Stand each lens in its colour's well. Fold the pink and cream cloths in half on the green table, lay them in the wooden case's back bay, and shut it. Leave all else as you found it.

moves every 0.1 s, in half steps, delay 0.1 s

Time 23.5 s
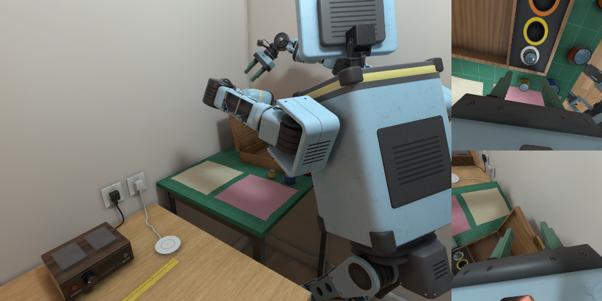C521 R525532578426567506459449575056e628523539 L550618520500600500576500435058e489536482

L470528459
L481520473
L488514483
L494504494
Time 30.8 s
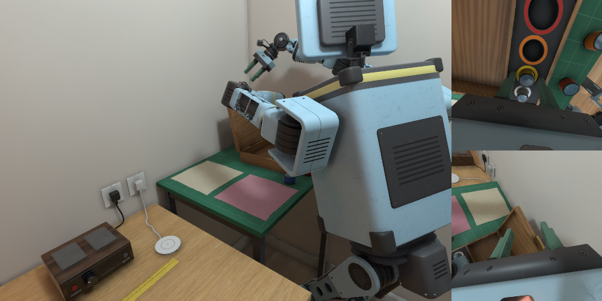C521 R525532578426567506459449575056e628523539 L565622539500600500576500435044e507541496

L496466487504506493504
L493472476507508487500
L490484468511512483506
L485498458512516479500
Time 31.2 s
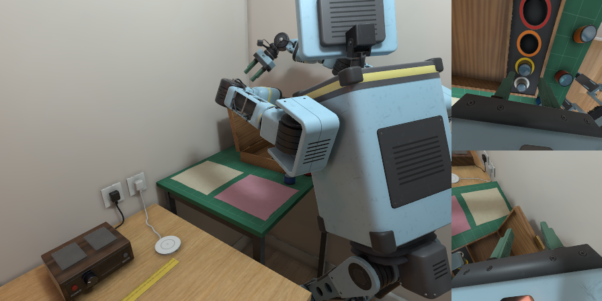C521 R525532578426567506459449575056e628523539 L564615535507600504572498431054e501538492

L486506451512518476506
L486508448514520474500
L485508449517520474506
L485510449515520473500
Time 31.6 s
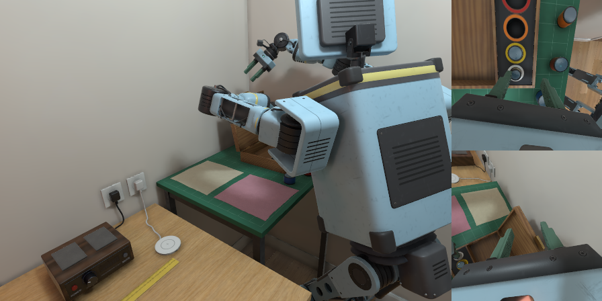C521 R525532578426567506459449575056e628523539 L561617523529595514559494420066e482543477

L486508448515518473506e441532426
L486508448515518473500
L485508447514520474505
L484510448515520476500
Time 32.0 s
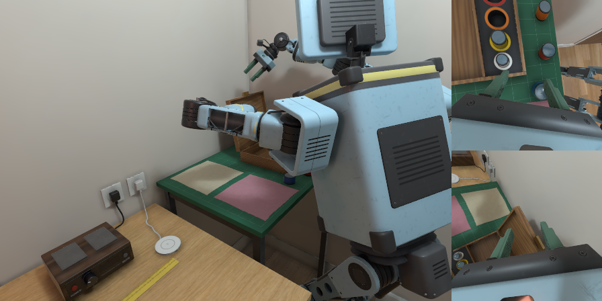C521 R525532578426567506459449575056e628523539 L558618513547586519547493412077e472549464

L486512451517518474500
L486516451515518473500
L488520455514518474500
L491520463512516479500
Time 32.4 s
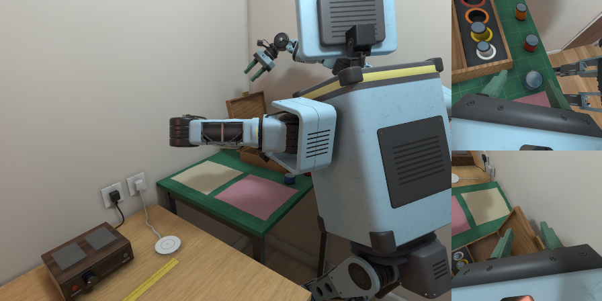C521 R525532577426567506459449575056e628523539 L555621501565573520534496406077e464558445

L492516473510512484503
L494510483507508490500
L497506489503506494500
hold
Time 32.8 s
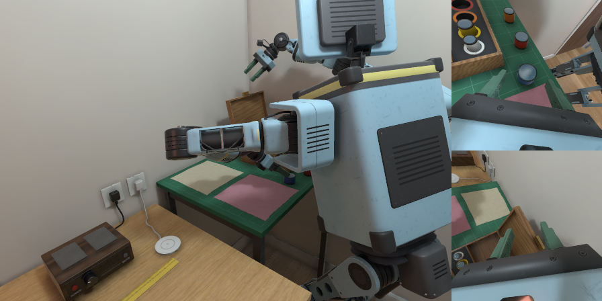C521 R525532577426567506459449575056e628523539 L553624496574564519526500403080e462564434

L500502500500500500500
hold
hold
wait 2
L504504501500500500497
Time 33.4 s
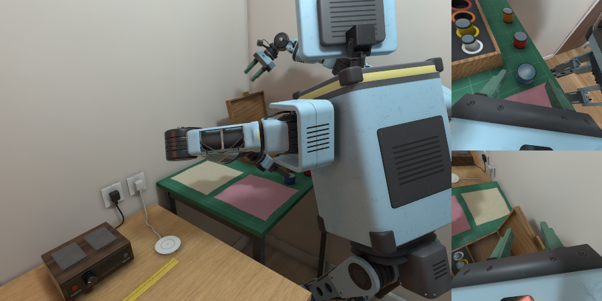C521 R525532578426567506459449575056e628523539 L553625496574564519525500403080e462564433

L510510501500500500492
L517518503
L524522507500500500494e506506534
L527526507e508506538
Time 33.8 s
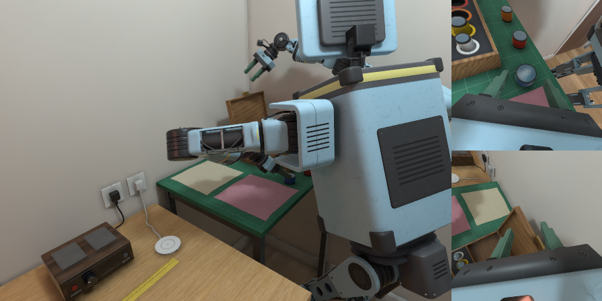C521 R525532577426567506459449575056e628523539 L556628496574564519525499403067e462565436

L526524505e508508535
L518520504
L511512503
L506504503
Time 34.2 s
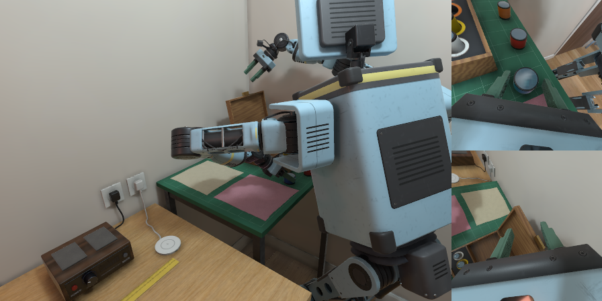C521 R525532578426567506459449575056e628523539 L561632497574564519525500403066e464567444

L503502500500500500497
hold
L500500500500500500476
hold
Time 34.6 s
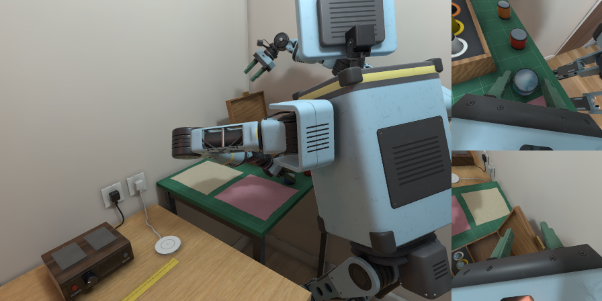C521 R525532578426567506459449575056e628523539 L562633497574564519525500403056e464568444

hold
hold
L500498500
L500490500
L499480499
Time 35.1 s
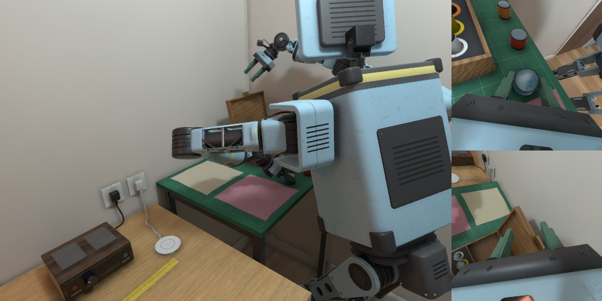C521 R525532578426567506459449575056e628523539 L562632497574564519525500403049e464568444

L499464499
L500448500
L503436506
L507434515
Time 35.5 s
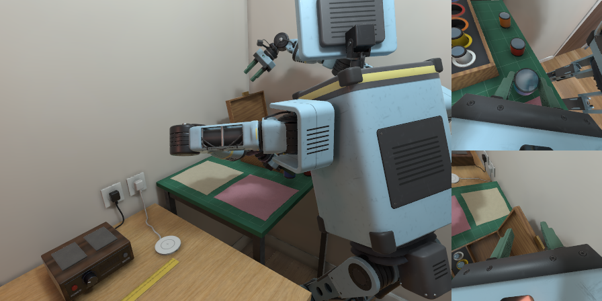C521 R525532577426567506459449575056e628523539 L561623498574564519525500403049e463564442

L516444529e508472530
L523460548e515474553
L532476570
L538488584
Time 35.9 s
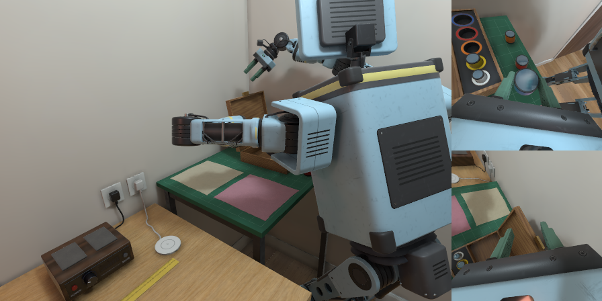C521 R525532577426567506459449575056e628523539 L565612506574564519525500403049e465558448

L543492591
L543496594
L543496594
L543496594e556506574
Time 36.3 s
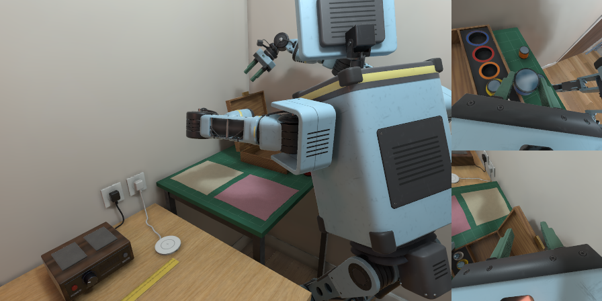C521 R525532578426567506459449575056e628523539 L575611526574564519525499403049e473559467

L543498594e559506571
L543498594501500501500e562512565
L541498593e566518561
L543494594e570514557
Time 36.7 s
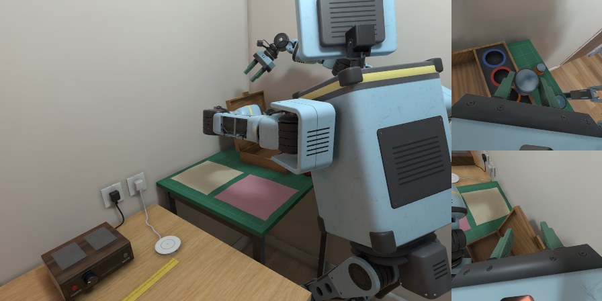C521 R525532578426568506459449575056e628524539 L584610547574564518524499403049e486561483

L541500590501500499500e576516554
L538502584e576516548
L531508572
L524518553
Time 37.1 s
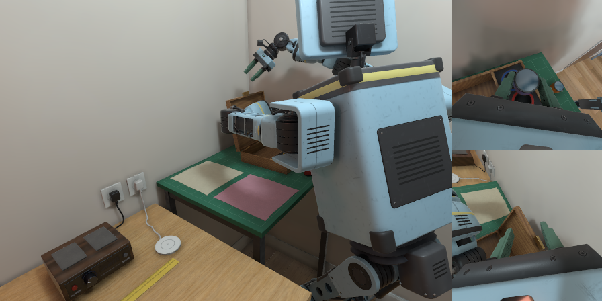C521 R525532578426568506459449575056e628523539 L594611567575564518524499403049e506566497

L512522534
L505524515
L500518506
L499512501
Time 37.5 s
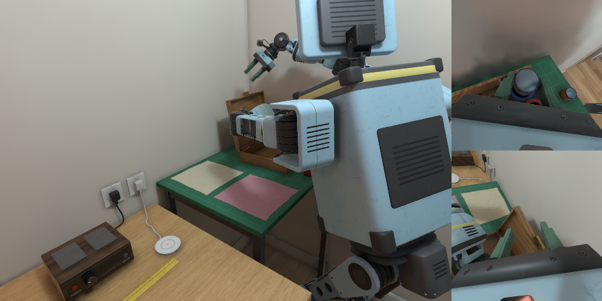C521 R525532578426567506459449575056e628523539 L595615572575564518524500403049e511569499

hold
L500502500
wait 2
L500502500
L497506500
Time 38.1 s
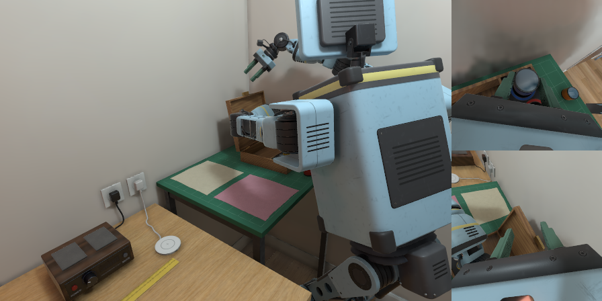C521 R525532578426567506459449575056e628523539 L595616572575564518524500403049e512570499

L497510500
L497512500
L500510500
L500508500
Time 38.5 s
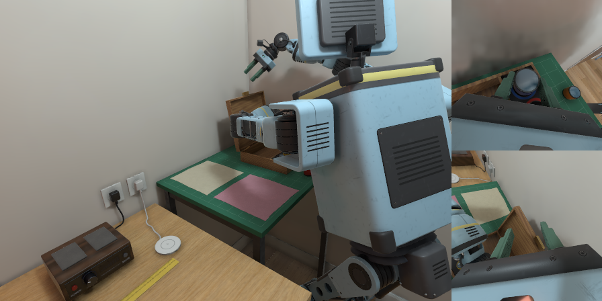C521 R525532578426567506459449575056e628523539 L595618572575564518524500403049e512571499

L500508500
L500510500
L500510500
L500508500
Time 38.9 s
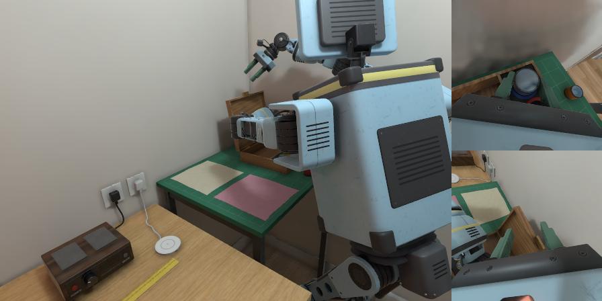C521 R525532578426567506459449575056e628523539 L595620572575564518524500403049e512572498

L500508500
L500508500
L500510500
L500510500
